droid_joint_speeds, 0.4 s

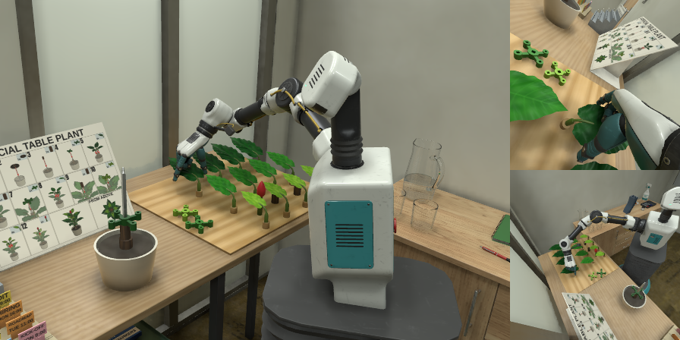R joints -45 121 60 8 55 75, 535 -513 74, 3 -2 -100, 68 74 1, 67, tips 15 -9 124, 15 102 125, 6 43 74, -10 40 66, -21 39 60. Torso joints 221. Base. Camera 56 1079 823, 15 -90 -40, -98 -19 6

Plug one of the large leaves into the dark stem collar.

[-0.01, 0.00, 0.00, 0.01, 0.00, 0.00, 0.33, 0.000, 0.009, 0.000, 0.000, -0.009, 0.001, 0.000, 0.000, 0.000, 0.000, 0.000, 0.000, 0.000, 0.000, 0.000, 0.000, 0.000, 0.000, 0.000]
